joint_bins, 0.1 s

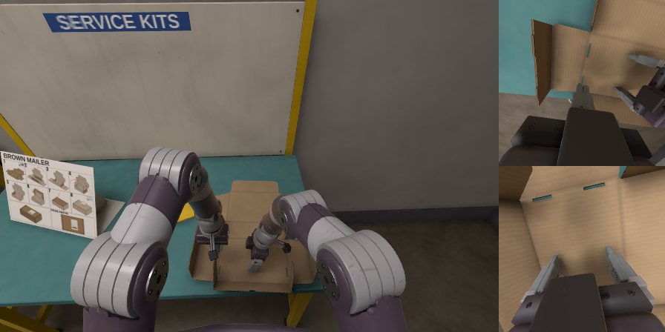R joints -19 48 55 56 44 22 -111, 434 0 18, 0 27 -96, 100 -2 0, 87. L joints -10 37 33 94 1 16 9, 414 122 111, -1 0 -100, -1 -100 0, 0. Torso joints 791. Base. Camera 20 2 891, 72 1 -70, 2 -100 0

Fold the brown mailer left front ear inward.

128 128 128 128 128 128 128 236 130 139 120 112 128 141 127 14 128 128 128 128
